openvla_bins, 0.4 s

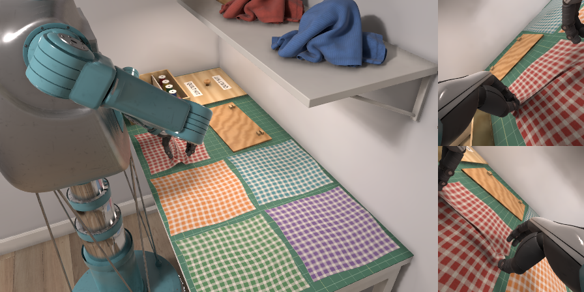R -133 23 1233, 4 80 59, 94 -23 25, 44, tips 14 18 124, 22 76 126, 3 76 125. L -197 -87 1385, 4 80 60, -93 25 -27, 0, tips 14 -43 123, 21 -47 125, 6 -45 124. Base. Camera 1587, -4 -80 -59

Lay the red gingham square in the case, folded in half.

126 128 128 128 129 129 111 128 128 128 127 127 128 129 127 128 128 128 128 128 128 128 0 128 128 128 128 128 128 128 128 128 128 128 128
